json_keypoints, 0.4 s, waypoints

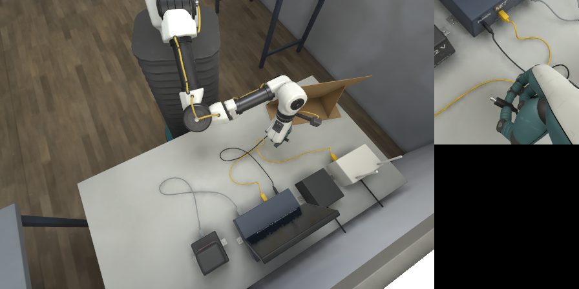R 383 -478 940, 47 14 -87, -65 -62 -45, 0, tips 18 37 105, 19 56 108, 7 45 63, -11 43 56, -22 41 51. Base. Camera 81 -795 1682, 4 38 -92, 100 -7 1
{"arm": {"points": [327.2, -495.2, 1045.0, 389.6, -471.8, 944.7, 376.7, -484.1, 935.8], "thumb": [17.9, 36.5, 105.2], "index": [18.9, 55.6, 107.6], "middle": [6.8, 44.9, 63.1], "ring": [-10.6, 42.7, 56.0], "little": [-22.0, 41.5, 51.1]}, "base": [0.0, 0.0, 0.000]}

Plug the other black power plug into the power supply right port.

{"arm": {"points": [327.0, -494.7, 980.1, 389.5, -471.1, 879.9, 376.3, -483.7, 870.7], "thumb": [22.9, 62.5, 87.1], "index": [24.8, 30.6, 85.6], "middle": [6.8, 45.1, 63.4], "ring": [-10.8, 43.0, 55.6], "little": [-21.6, 41.5, 51.1]}, "base": [0.0, -0.1, 0.000]}
